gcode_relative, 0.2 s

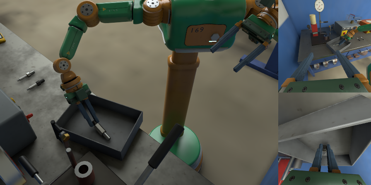R 312 -407 26, 45 39 -80, -65 76 1, 13. L 317 7 312, 41 -76 -50, -85 -52 9, 80. Camera 859 -262 756, -68 3 -73, 4 100 0

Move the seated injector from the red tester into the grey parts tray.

T1 G91 G1 X-0.1 Y0.0 Z-3.9 A0.0 B0.0 C0.0 S0.1
